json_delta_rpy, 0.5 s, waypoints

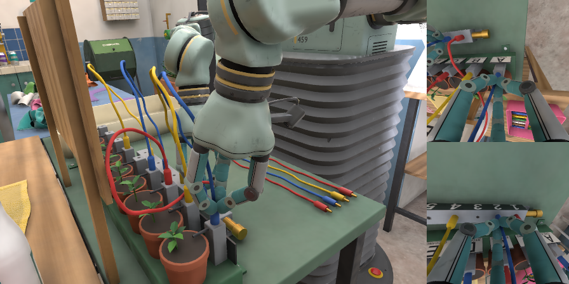R 575 125 65, 9 21 -97, 39 89 23, 1, tips 0 -5 145, 9 4 147, -9 4 147. L 647 285 133, 10 -20 -97, -40 89 -23, 1, tips 0 5 145, 9 -4 147, -9 -5 147. Base. Camera 826 552 348, -51 -77 -38, -82 57 -5

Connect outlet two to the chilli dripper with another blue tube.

{"right": {"position": {"x": -1.1, "y": -1.4, "z": -23.1}, "rotation": {"roll": -1.3, "pitch": 0.7, "yaw": 0.0}, "grip": 0.00, "thumb": {"thumb_x": 0.0, "thumb_y": 2.0, "thumb_z": -1.0}, "index": {"index_x": -9.0, "index_y": -4.0, "index_z": -4.0}, "middle": {"middle_x": 9.0, "middle_y": -4.0, "middle_z": -4.0}}, "left": {"position": {"x": -0.4, "y": 1.5, "z": -24.1}, "rotation": {"roll": 0.8, "pitch": 1.2, "yaw": 0.1}, "grip": 0.00, "thumb": {"thumb_x": 0.0, "thumb_y": -2.8, "thumb_z": -1.0}, "index": {"index_x": -8.7, "index_y": 4.3, "index_z": -4.1}, "middle": {"middle_x": 9.3, "middle_y": 5.2, "middle_z": -4.3}}, "base": {"forward": 0.2, "left": 0.0, "turn_left": 0.0}}
